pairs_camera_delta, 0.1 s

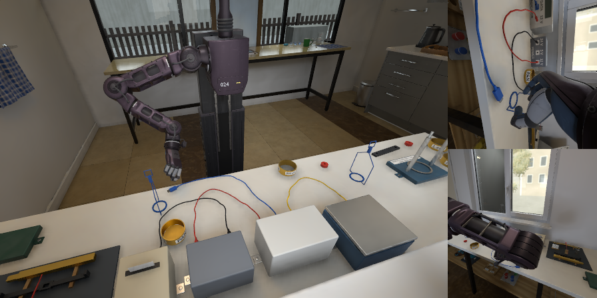R -222 119 805, -45 88 15, 62 43 -65, 17, tips 14 19 91, 14 60 92, 5 37 62, -8 33 55, -18 32 50. Base. Camera 616, -4 -81 -58

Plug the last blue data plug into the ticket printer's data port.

position x=+2 y=+5 z=+3 grip=+1 thumb thumb_x=+0 thumb_y=+0 thumb_z=+0 index index_x=+0 index_y=+0 index_z=+0 middle middle_x=+0 middle_y=+0 middle_z=+0 little little_x=+0 little_y=+0 little_z=+0 | base forward=+0 left=+0 turn_left=+0.0
